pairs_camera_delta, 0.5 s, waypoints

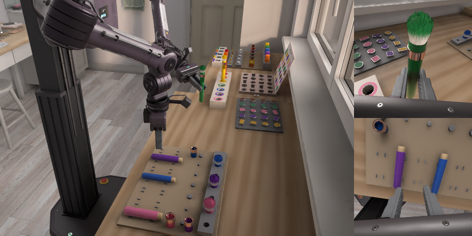R -57 75 1038, 0 87 50, 3 50 -87, 35. L 106 -131 1380, 61 70 -36, -74 34 -58, 17. Base. Camera 692, 0 -87 -50

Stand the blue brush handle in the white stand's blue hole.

R: position x=-17 y=+75 z=-30 rotation rx=+0.2 ry=+12.4 rz=+6.9 | L: position x=+59 y=-54 z=+92 rotation rx=+0.0 ry=-10.1 rz=-5.6 grip=-17 | base forward=+0 left=+0 turn_left=+0.0
